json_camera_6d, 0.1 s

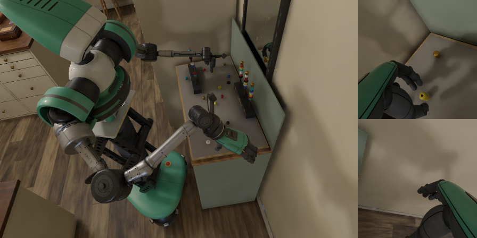R 193 109 783, 14 60 78, 96 10 -25, 96, tips 15 -12 123, 21 106 124, 4 106 125, -13 107 122, -28 104 102. L 224 -341 1520, 15 61 78, -22 79 -57, 33, tips 15 -23 125, 24 -72 125, 6 -71 125, -10 -40 66, -22 -39 60. Base. Camera 1865, -14 -60 -78
{"right": {"position": [0.193, 0.109, 0.783], "rotation": [0.230, -0.791, 0.567, 0.963, 0.099, -0.252], "gripper": 0.096, "thumb": [0.015, -0.012, 0.123], "index": [0.021, 0.106, 0.124], "middle": [0.004, 0.106, 0.125], "ring": [-0.013, 0.107, 0.122], "little": [-0.028, 0.104, 0.102]}, "left": {"position": [0.224, -0.341, 1.520], "rotation": [0.964, 0.090, -0.250, -0.222, 0.790, -0.572], "gripper": 0.033, "thumb": [0.015, -0.023, 0.125], "index": [0.024, -0.072, 0.125], "middle": [0.006, -0.071, 0.125], "ring": [-0.010, -0.040, 0.066], "little": [-0.022, -0.039, 0.060]}, "base": [0.000, 0.000, 0.000]}

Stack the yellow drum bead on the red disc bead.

{"right": {"position": [0.193, 0.109, 0.783], "rotation": [0.230, -0.791, 0.567, 0.963, 0.098, -0.252], "gripper": 0.096, "thumb": [0.015, -0.012, 0.123], "index": [0.021, 0.106, 0.124], "middle": [0.004, 0.106, 0.125], "ring": [-0.013, 0.107, 0.122], "little": [-0.028, 0.104, 0.102]}, "left": {"position": [0.225, -0.334, 1.530], "rotation": [0.964, 0.090, -0.251, -0.223, 0.790, -0.572], "gripper": 0.025, "thumb": [0.015, -0.029, 0.125], "index": [0.024, -0.068, 0.125], "middle": [0.006, -0.066, 0.125], "ring": [-0.010, -0.040, 0.066], "little": [-0.022, -0.039, 0.060]}, "base": [0.000, 0.000, 0.000]}
